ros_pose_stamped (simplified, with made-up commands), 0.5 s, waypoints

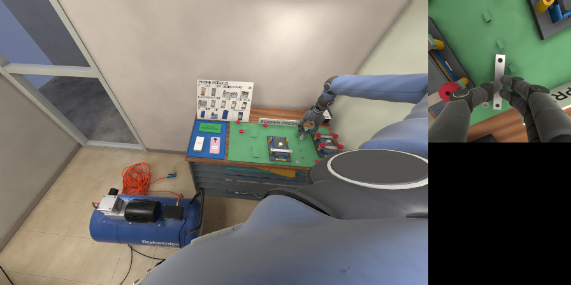R 476 -945 54, 0 0 -100, 91 42 0, 0, tips 0 -10 176, 15 10 178, -15 10 178. Base. Head -28 52. Camera 121 -49 879, 54 -28 -79, -47 -88 -1
pose: {position: {x: 0.4758, y: -0.9448, z: 0.0543}, orientation: {x: -0.536, y: -0.844, z: 0.000, w: 0.001}}
gripper: {position: 0.0000}
thumb: {thumb_x: 0.0000, thumb_y: -0.0103, thumb_z: 0.1761}
index: {index_x: 0.0152, index_y: 0.0103, index_z: 0.1777}
middle: {middle_x: -0.0152, middle_y: 0.0104, middle_z: 0.1776}
base: {forward: 0.0000, left: 0.0000, turn_left: 0.000}
head: {pan: -0.488, tilt: 0.907}

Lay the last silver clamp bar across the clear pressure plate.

pose: {position: {x: 0.4843, y: -0.9047, z: 0.1153}, orientation: {x: -0.667, y: -0.745, z: 0.001, w: -0.001}}
thumb: {thumb_x: 0.0000, thumb_y: 0.0058, thumb_z: 0.1680}
index: {index_x: 0.0152, index_y: -0.0026, index_z: 0.1716}
middle: {middle_x: -0.0152, middle_y: -0.0025, middle_z: 0.1715}
head: {pan: -0.487, tilt: 0.907}
